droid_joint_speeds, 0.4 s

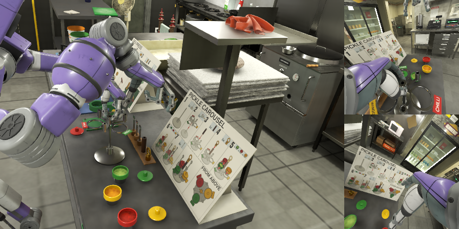R joints 122 46 -62 99 -108 100 -133, 541 -196 363, 0 0 -100, 100 0 0, 96, tips 15 -12 123, 23 106 124, 6 106 125, -10 40 66. L joints 77 49 -46 124 76 -69 40, 435 48 182, -20 -39 -90, -85 53 -4, 16, tips 15 -32 123, 23 -62 125, 6 -63 124, -10 -42 56. Torso joints 453. Base. Camera 454 -907 748, 19 85 -49, 98 -16 11

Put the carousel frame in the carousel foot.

[0.00, 0.00, 0.00, 0.00, 0.00, 0.00, 0.00, 0.00, 0.000, 0.000, 0.000, 0.000, 0.000, 0.000, 0.000, 0.000, 0.000, 0.000, 0.000, 0.000, -0.19, 0.02, -0.06, -0.01, -0.14, 0.15, -0.08, 0.99, 0.000, 0.000, 0.000, 0.000, 0.000, 0.000, 0.000, 0.000, 0.000, 0.000, 0.000, 0.000, 0.000, 0.000, 0.000, 0.000]
